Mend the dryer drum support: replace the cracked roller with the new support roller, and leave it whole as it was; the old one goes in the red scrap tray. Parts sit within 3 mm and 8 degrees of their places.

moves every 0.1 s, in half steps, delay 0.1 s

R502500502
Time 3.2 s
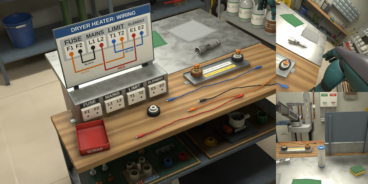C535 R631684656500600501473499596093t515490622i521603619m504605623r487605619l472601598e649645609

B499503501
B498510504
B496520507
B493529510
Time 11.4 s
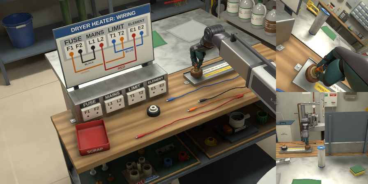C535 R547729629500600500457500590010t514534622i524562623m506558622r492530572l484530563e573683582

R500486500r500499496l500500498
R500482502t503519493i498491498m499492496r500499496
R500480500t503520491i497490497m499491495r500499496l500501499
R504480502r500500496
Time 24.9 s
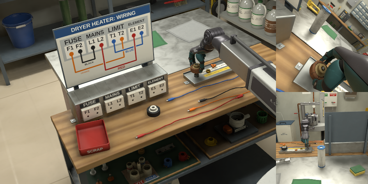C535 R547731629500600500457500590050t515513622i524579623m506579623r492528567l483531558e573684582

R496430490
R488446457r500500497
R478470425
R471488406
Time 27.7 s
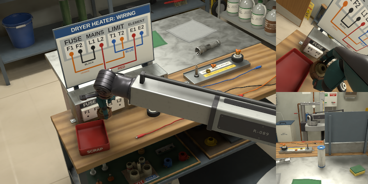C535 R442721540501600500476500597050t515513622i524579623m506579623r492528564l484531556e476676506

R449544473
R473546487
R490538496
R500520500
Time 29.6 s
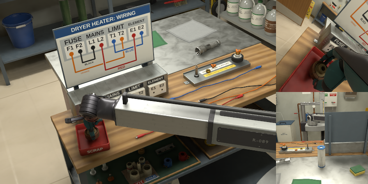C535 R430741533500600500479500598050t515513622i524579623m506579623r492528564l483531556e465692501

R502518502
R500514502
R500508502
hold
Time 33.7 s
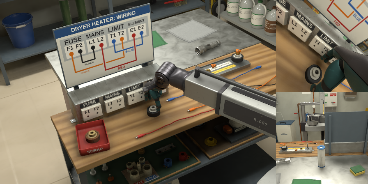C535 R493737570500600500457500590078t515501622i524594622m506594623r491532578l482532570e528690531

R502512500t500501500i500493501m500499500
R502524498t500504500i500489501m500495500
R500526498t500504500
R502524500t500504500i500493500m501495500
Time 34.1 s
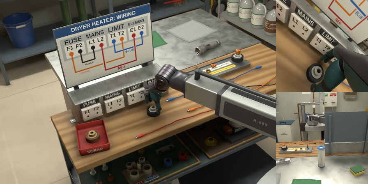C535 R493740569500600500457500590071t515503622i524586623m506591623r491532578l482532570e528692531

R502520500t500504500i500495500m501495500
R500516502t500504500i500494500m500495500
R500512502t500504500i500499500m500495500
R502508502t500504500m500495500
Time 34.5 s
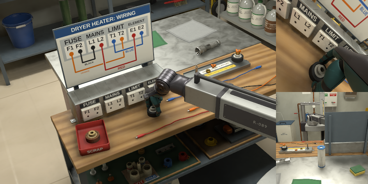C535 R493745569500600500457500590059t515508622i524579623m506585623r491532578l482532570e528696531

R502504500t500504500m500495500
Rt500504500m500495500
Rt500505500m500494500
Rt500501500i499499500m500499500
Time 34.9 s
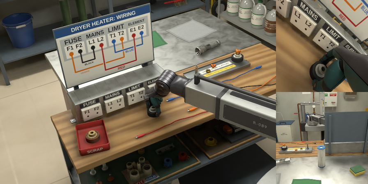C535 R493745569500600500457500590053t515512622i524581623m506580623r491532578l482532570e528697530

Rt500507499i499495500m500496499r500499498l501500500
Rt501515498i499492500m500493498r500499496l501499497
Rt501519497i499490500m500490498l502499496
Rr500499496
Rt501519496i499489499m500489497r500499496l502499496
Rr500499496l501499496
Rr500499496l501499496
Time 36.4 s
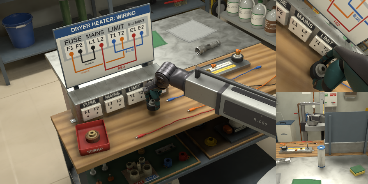C535 R493734569500600500457500590050t516514622i524579623m506579623r492528567l483530558e529688531

R557434529
R578456540t500518496r500500497l501500500
R590474547
R594488549
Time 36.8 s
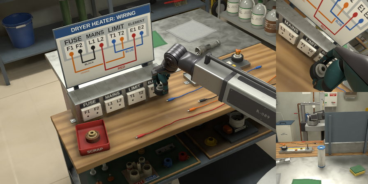C535 R502721574500600500457500590050t516514622i524579623m506579623r492528565l483531557e539676535

R596492551
R593492555
R585494566
R572496580
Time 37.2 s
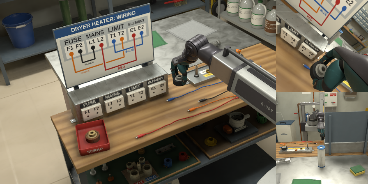C535 R526718585499600500457500590050t515514622i524579623m506579623r492528564l483531556e557674543

R558498591
R545498598
R537500600
R533500602
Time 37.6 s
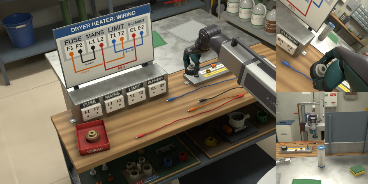C535 R539717604500600499457500590050t515514622i524579623m506579623r492528564l483531556e567673560

R529502596
R526506585502500500500
R517516557
R509524530
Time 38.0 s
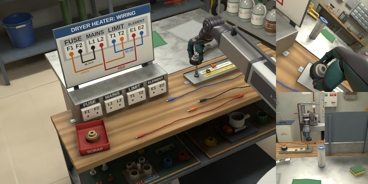C535 R546718625500600499457501590050t515514622i524579623m506579623r492528564l483531556e571673580

R503516512
hold
hold
Rt499518496m501489497
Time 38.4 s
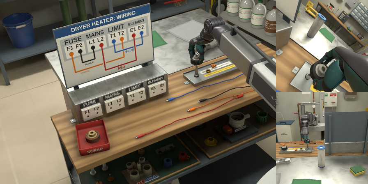C535 R547721629500600500457500590050t515514622i524579623m506579623r492528564l483531556e572676583

hold
R500500500
hold
hold
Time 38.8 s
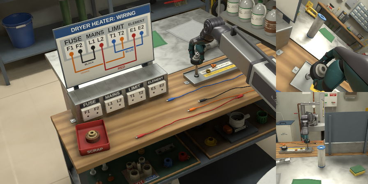C535 R547721629500600500457500590050t514514622i524579623m507580623r492528564l483531556e572676583

R500506500
R498514498t502518497m499488498
R500518498
R500520500
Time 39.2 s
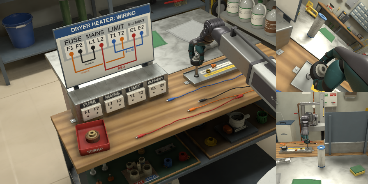C535 R547723629500600500457500590050t514514622i524579623m507580623r492528564l483531556e572677583

R500520502
R500520502
R502524500
R502530500
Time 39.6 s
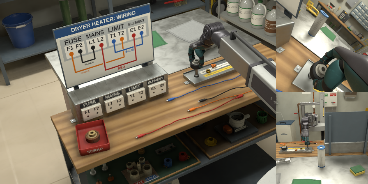C535 R547727629500600500457500590050t514514622i524579623m506579623r492528564l483531556e572681582

R500536500
R500538500
R502532500
R502522500
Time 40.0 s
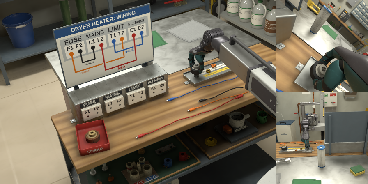C535 R547735629500600500457500590050t514514622i524579623m506579623r492528564l483531556e572688582

R500512500
hold
Rt503519496
hold
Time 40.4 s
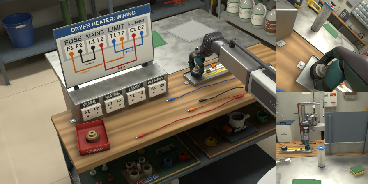C535 R547738629500600500457500590050t514514622i524579623m506579623r492528564l483531556e572690582

Rt502514497i499492499m500492498
Rt500505500i500497500m500497500r500500499
Rt499499500i500501500m500501500r500500501l501500500
Rr499500500l499500500
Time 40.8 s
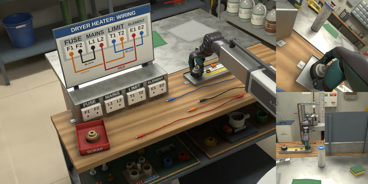C535 R547738629500600500457500590050t515514622i524579623m506580623r492528564l483531556e572690582

Rt500499500m500501500r500500499l499500500
Rt500499500i500501500r500500499l500500501
Rt500497500i500503500m500503500l501500500
Rt500494500i500506500m500506500r500500503l500500502
Rt501496500i500505500r500499505l500501506
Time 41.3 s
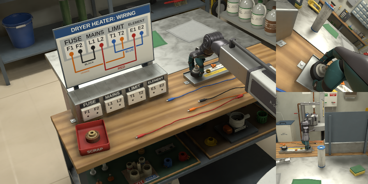C535 R547738629500600500457500590057t514511622i524582623m506583623r492528565l483531556e572690582

Rt501499500m500503500r499502509l500501510
R502498500r499501506l500501507
R502486500m500499500r499501504
R502468502t500501500r500501503l500500502
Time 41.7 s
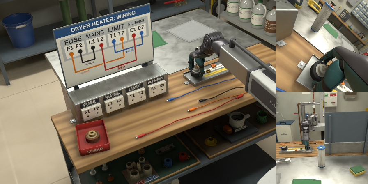C535 R547737629500600500457500590064t515508622i524586623m506587623r492529573l483531565e572690582

R502448504m500499499r500501503l500500502
R510436506l500501502
R539452520r500501503l500501505
R568482535r500501502
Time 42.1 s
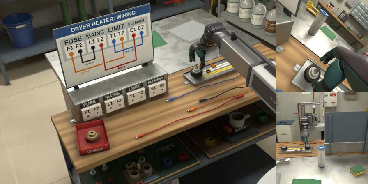C535 R548727629500600500457500590062t515509622i524586623m506586623r492530576l482532566e573681583

R568518535
R553546527
R529548515
R512540507
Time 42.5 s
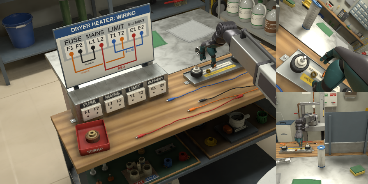C535 R562731636500600500457500590062t515509622i524586623m506586623r492531579l482532570e584683588

R502522502
hold
hold
R500504500t500502500i500498500m500498500
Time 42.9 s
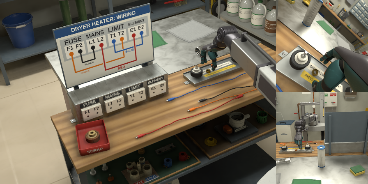C535 R562735636500600500457500590062t515509622i524586623m506586623r492531579l482532570e585688589

R500512500t500505500i500495500m500495500
R500514502t500509500i500492500m500492500
R500512502t500511500i500490500m500490500
R500512502i500489500m500489500
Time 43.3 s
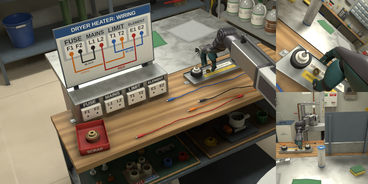C535 R562737636500600500457500590050t515515622i524580623m506580623r492531579l482532570e585690589

R500512500i500488500m500489500
R500512500t500504500i500493500m500490500
R500510502t500504500i500494500m500496500
R500508502t500506500i500496500m500497500
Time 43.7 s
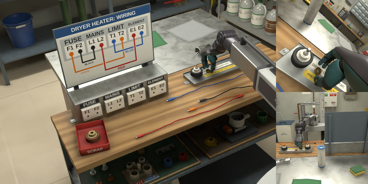C535 R562740636500600500457500590030t515522622i524568623m506567623r492531579l482532570e585692589

R500508500i500497500
R500508500t500506500
R500506502t500504499i499498500m500498500r500500499l500501500
R500504502t500502500i499500500m500500501l500500501
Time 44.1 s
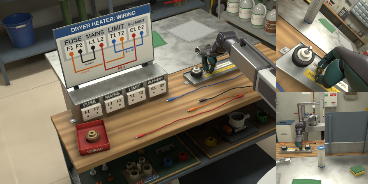C535 R562742636500600500457500590022t515528622i524565623m506565623r492531579l482532570e585693589

R500504500i500501500m500500501
R500504500i500501500m500501500l500500501
R500506502i501501500
Ri501500500
hold
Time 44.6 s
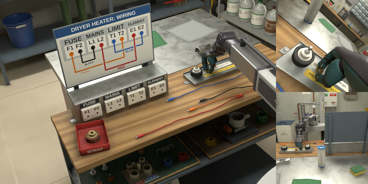C535 R562742636500600500457500590020t515530622i523565623m506565623r492531578l482532571e585694589

Ri500499500
hold
Rt500502500i499497500m500498500
R500504502t500505500i500494499m500495500
R500502502i500493499
Rt500501500i500499500m500495500
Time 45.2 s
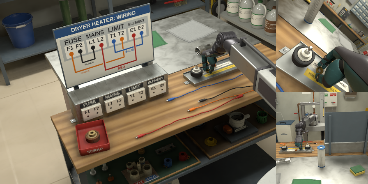C535 R562742636500600500457500590018t515530622i524563623m506564623r492531578l482532570e585694589

R502502500t500506498i499498500m500499499
Rt501510496i499497499m500497498r500499496l501499497
Rt501511496i499495499l502499496
Rt501511497i499494499m500495498r500499496
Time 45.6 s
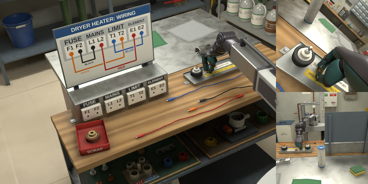C535 R562742636500600500457500590017t515531622i524562623m506563623r492531578l482532570e585694589

R500500502t501510497r500499496l502499496
Rr500499496l501499496
hold
Rr500499496l501499496
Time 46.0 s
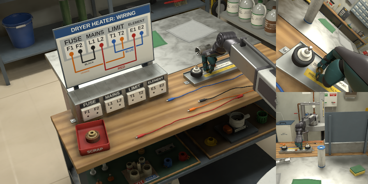C535 R562742636500600500457500590016t515532622i524562623m506563623r492530574l483531565e585694589

hold
Rr500499496l501500497
Rr500499496
hold
R500492502r500500496l500501499
R500480502
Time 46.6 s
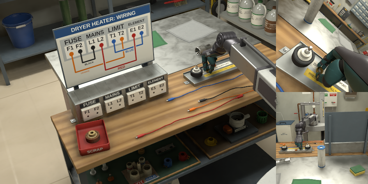C535 R562742636500600500457500590016t515532622i524562623m506563623r492528568l484530559e585694589

R500468500
R500456500t502510497r500500497l500501499
R500440500
R498428500
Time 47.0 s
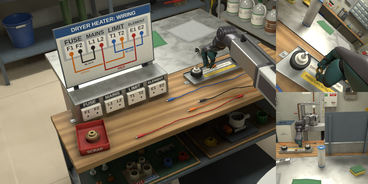C535 R562733636500600500457500590016t515532622i524561623m506563623r492528565l483531557e585688589

R482434491
R463446482
R447472473
R439496469
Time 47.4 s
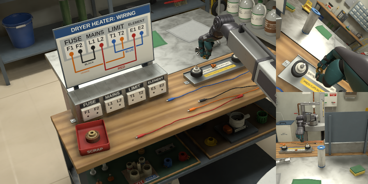C535 R556720633500600500457500590016t515531622i524561623m506563623r492528565l483531556e581676587

R453512476
R471520487
R488514495
hold
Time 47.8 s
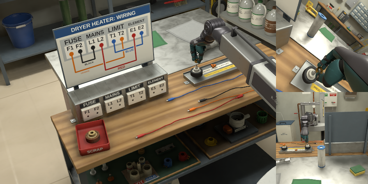C535 R547723629500600500457500590016t515531622i524561623m506563623r492528565l483531556e573677583

hold
R500506500
R500514500
R500520502
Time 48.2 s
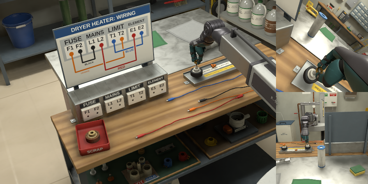C535 R547724629500600500457500590016t515531622i524561623m506563623r492528565l483531556e572678582

R500522502
R500520502
R500520500
R502518500
